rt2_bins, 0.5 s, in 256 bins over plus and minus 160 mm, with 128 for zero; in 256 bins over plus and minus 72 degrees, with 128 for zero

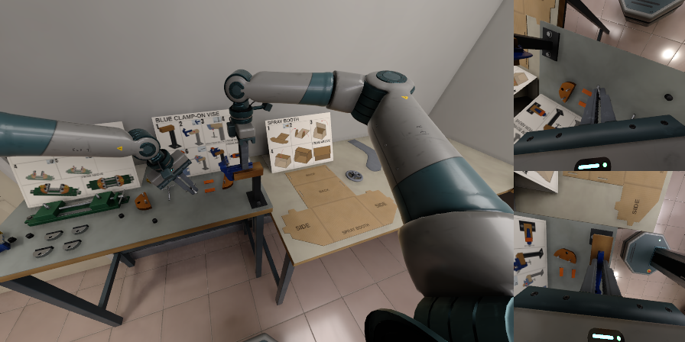R 624 -129 1105, 0 0 -100, -100 0 0, 12. L 664 73 995, 16 -30 -94, -44 83 -34, 6. Base. Camera 137 -25 1484, 73 -23 -64, -30 -96 0

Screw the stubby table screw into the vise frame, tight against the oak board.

0 128 128 128 128 128 128 254 85 79 133 85 147 160 254 128 128 128
